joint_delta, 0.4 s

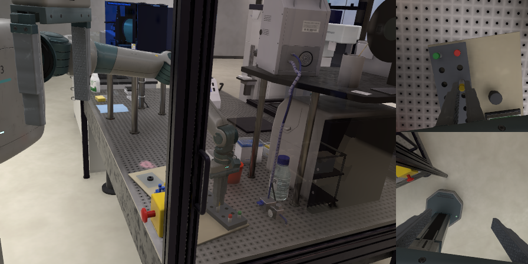R joints 126 50 -81 131 -48 101 -93, 359 -219 1446, 0 0 -100, 0 -100 0, 128. L joints 80 53 -115 87 84 -57 -10, 594 418 931, 0 0 -100, -74 -67 0, 12. Torso joints 927. Base. Camera 623 -692 1597, -11 93 -34, 99 14 7

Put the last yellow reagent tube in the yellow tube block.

R501499500499501500500500 L547602490625470466520488 B500500500
